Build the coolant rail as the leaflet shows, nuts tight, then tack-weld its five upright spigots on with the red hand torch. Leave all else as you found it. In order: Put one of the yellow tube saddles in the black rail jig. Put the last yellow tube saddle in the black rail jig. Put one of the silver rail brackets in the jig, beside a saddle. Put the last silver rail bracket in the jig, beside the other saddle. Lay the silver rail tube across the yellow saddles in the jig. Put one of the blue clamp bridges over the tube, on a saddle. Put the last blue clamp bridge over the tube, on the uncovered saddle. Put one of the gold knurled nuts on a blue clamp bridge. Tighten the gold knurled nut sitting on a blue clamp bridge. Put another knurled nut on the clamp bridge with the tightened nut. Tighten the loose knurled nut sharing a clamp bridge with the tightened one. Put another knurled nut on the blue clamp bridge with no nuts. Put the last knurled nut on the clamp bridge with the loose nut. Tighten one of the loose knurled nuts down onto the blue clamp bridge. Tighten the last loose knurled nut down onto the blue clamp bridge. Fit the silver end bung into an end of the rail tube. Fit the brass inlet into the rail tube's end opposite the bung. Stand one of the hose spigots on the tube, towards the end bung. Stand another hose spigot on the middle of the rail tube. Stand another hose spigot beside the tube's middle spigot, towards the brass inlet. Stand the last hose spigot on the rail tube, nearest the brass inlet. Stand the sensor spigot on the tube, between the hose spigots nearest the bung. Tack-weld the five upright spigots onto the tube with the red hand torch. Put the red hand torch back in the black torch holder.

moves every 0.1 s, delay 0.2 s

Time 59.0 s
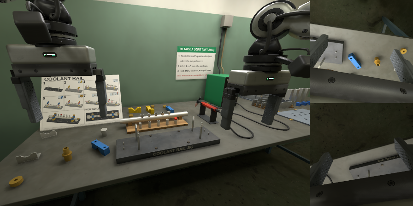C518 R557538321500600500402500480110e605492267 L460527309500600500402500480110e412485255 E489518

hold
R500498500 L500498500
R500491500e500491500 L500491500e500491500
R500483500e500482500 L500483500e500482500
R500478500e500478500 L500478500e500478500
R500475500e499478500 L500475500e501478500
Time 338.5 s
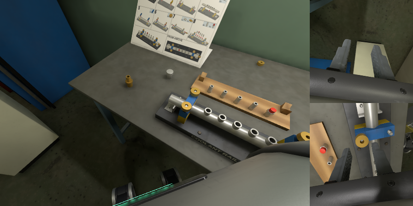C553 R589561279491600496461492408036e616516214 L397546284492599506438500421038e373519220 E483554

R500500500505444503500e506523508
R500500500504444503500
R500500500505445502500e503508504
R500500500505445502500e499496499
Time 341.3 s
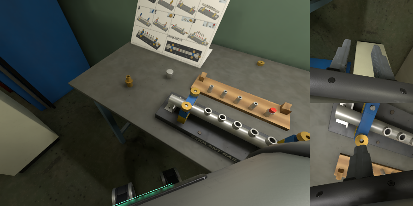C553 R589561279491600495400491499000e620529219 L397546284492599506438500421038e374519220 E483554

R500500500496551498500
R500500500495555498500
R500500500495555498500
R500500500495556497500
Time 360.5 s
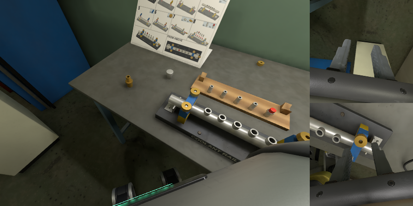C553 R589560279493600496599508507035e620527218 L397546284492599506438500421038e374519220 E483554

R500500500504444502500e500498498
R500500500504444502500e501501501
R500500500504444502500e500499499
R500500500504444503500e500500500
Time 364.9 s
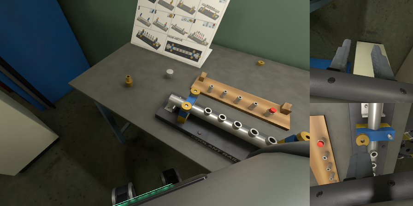C553 R589560279492600496456493411000e615512213 L397546284492599506438500421038e373519220 E483554

hold
hold
hold
R500500500500500500536
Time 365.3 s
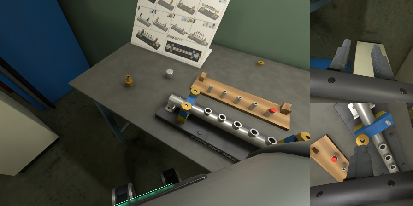C553 R589560279493600496425492435000e615512213 L397546284492599506438500421038e373519220 E483554

hold
hold
hold
R500500500501487501500
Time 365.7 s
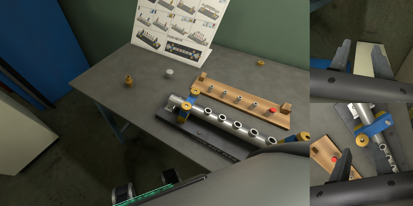C553 R589560279493600496425492435036e615511213 L397546284492599506438500421038e373519220 E483554

R500501500503464502500e506518504
R500501500504449502500
R501500501504445502500e509523508
R500500500504444502500
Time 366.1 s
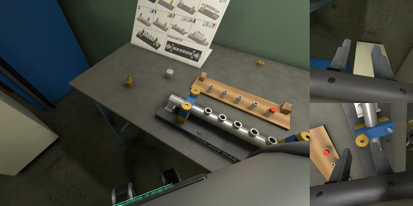C553 R589560279492600496453493412036e616515214 L397546284492599506438500421038e373519220 E483554

R500501500504444502500e507523510
R500500500504445502500e505516505
R500500500504445503500e502508504
R500500500504444502500e500499501
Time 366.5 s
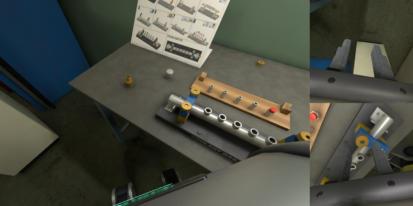C553 R589560279493600496526498403036e620525217 L397546284492599506438500421038e374519220 E483554

R500500500505444502500
R500500500504444503500e500500500
R500500500504444503500e500499499
R500500500505445502500e499500499
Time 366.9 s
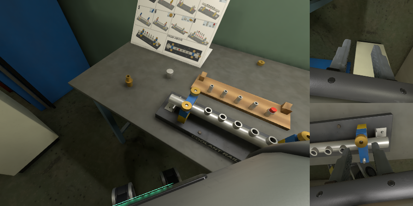C553 R589560279493600496594506466036e620527218 L397546284492599506438500421038e374519220 E483554

R500500500505445502500e499499499
R500500500504444502500e501502501
R500500500504444503500e500500499
R500500500504444503500e499496497
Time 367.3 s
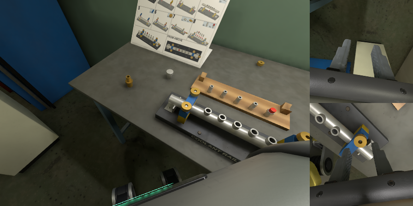C553 R589560279493600496592508539036e620527218 L397546284492599506438500421038e374519220 E483554

R500500500504444502500e501501500
R500500500504444502500e501501500
R500500500504444503500e500500501
R500500500504444503500e500499499
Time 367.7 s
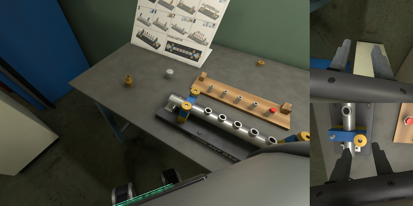C553 R589560279493600496519506598036e620527218 L397546284492599506438500421038e374519220 E483554

R500500500505444502500e500502500
R500500500505445502500e499501500
R500500500504445502500e500498498
R500500500504444502500e501502502
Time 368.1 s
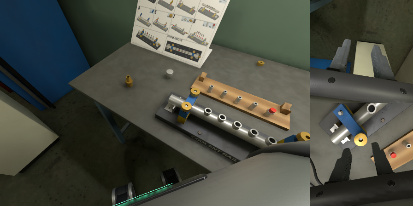C553 R589560279493600496438498578036e620527218 L397546284492599506438500421038e373519220 E483554

R500500500504444503500
R500500500503457502500
R500500500501480500500
R500500500500495500464
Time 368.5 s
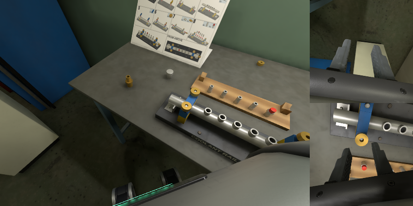C553 R589560279492600496401493515036e620529219 L397546284492599506438500421038e374519220 E483554

hold
hold
hold
R500500500499513499500
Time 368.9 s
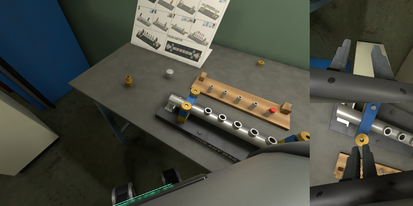C553 R589560279492600496400492497006e621531220 L397546284492599506438500421038e374519220 E483554

R500500500497536498500
R500500500496551498500
R500500500496555498500
R500500500496556498500e494481490
